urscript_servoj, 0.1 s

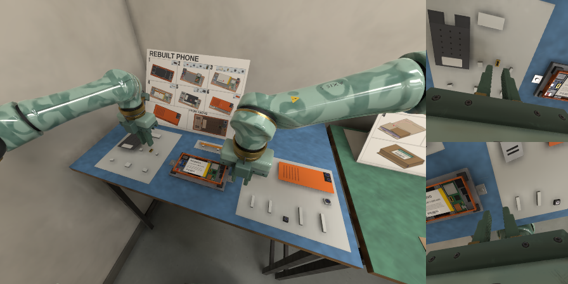R joints 120 17 -112 113 -102 80 -100, 408 -34 78, 2 0 -100, -21 -98 -1, 22. L joints 87 51 -78 94 119 -113 -114, 532 299 52, -1 0 -100, -21 -98 0, 18. Torso joints 271. Base. Head 8 46. Camera 174 11 455, 69 9 -72, 13 -99 0
servoj([2.0867, 0.2895, -1.9588, 1.9715, -1.7881, 1.4014, -1.7377]) # right
rq_move(203) # right
servoj([1.5249, 0.8963, -1.3648, 1.6376, 2.0803, -1.9713, -1.9831]) # left
rq_move(213) # left
set_torso([0.271])
set_base([0.000, 0.000, 0.0000])
set_head([0.1322, 0.8010])

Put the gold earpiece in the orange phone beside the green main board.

servoj([2.1364, 0.4688, -1.9931, 2.1716, -1.8163, 1.3992, -1.7050]) # right
servoj([1.5255, 0.8960, -1.3652, 1.6384, 2.0801, -1.9720, -1.9817]) # left
set_base([0.000, 0.000, -0.0001])
